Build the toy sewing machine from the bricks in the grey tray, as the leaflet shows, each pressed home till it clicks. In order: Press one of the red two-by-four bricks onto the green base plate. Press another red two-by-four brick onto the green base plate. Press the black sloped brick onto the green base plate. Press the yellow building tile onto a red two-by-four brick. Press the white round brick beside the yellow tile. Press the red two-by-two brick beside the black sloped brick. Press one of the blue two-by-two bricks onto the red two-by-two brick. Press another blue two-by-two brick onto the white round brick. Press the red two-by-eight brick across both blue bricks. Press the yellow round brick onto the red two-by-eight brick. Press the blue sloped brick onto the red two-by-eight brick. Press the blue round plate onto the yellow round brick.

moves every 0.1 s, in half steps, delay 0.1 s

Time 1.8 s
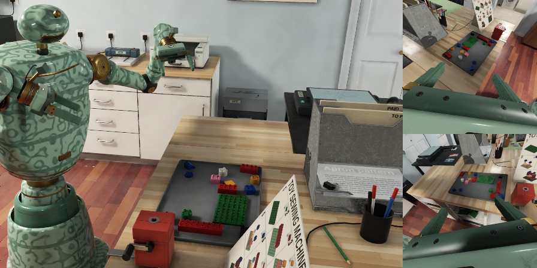C523 R416604520581553526531498405110e331625473 L481600634531556423405511469110e440631704

hold
B501501502
B505502509
L500500500 B510504517
R503500500 B514507526
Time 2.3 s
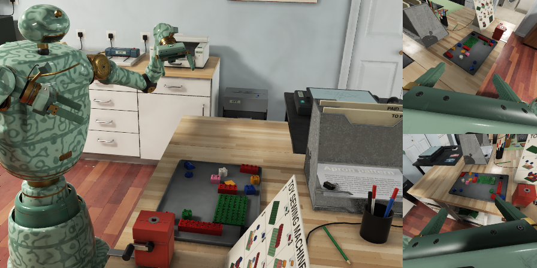C523 R418603521581553527533498406110e333625473 L481600636533556424406511468110e440631705

B518510534
B522511540
B525512545
B526513549
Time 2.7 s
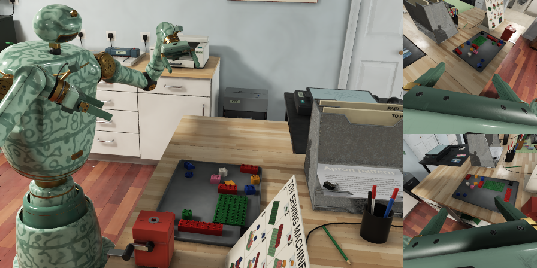C523 R437603528577553535542498409110e354625472 L487600650540556428410511458110e439631714

B527514550
R497498503 L497498503 B528515552
B527514550
B526513548
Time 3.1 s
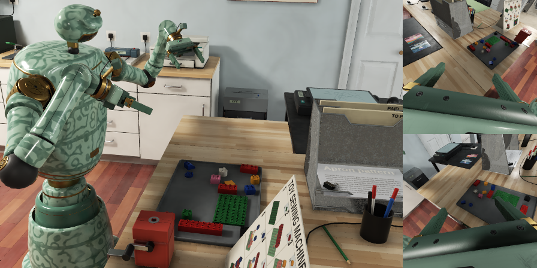C523 R461604543571553546555498417110e387625475 L493601671551556435417511445110e436631726

B524512544
B521511538
B517509532
B513506524
